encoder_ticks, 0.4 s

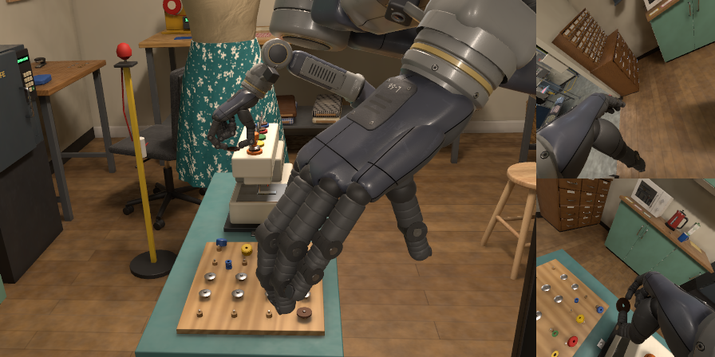R joints 69 45 -57 95 52 -80 -3, 510 -337 251, -2 13 -99, 99 12 0, 13, tips 18 26 108, 18 65 108, 7 45 63, -10 43 56, -22 42 51. L joints -3 106 73 106 -72 -99 -83, 379 470 451, 0 0 -100, -96 -29 0, 96, tips 15 12 123, 21 -106 124, 4 -106 125, -13 -107 122, -28 -104 102. Torso joints 672. Base. Camera 437 805 661, 0 -92 -39, -100 2 -4
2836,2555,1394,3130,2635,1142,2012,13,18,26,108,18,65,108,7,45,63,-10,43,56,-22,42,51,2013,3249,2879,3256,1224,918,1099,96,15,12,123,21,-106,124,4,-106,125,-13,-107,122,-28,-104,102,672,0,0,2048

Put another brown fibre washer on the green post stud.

2901,2639,1460,2983,2804,1092,1762,0,17,35,103,20,54,103,7,45,64,-11,43,55,-21,42,51,2013,3248,2880,3257,1225,919,1099,96,15,12,123,21,-106,124,4,-106,125,-13,-107,122,-28,-104,102,672,0,0,2048
